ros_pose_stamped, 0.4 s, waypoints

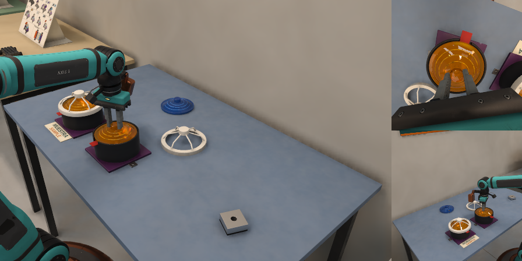R 435 50 117, 0 0 -100, -32 95 0, 29. Base. Camera -217 -807 757, 67 52 -53, 63 -78 2
pose: {position: {x: 0.4351, y: 0.0499, z: 0.1168}, orientation: {x: -0.165, y: 0.986, z: 0.001, w: 0.001}}
gripper: {position: 0.0287}
base: {forward: 0.0000, left: 0.0000, turn_left: 0.000}

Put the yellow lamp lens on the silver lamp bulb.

pose: {position: {x: 0.4359, y: 0.0499, z: 0.1168}, orientation: {x: -0.164, y: 0.986, z: -0.002, w: 0.001}}
gripper: {position: 0.0497}
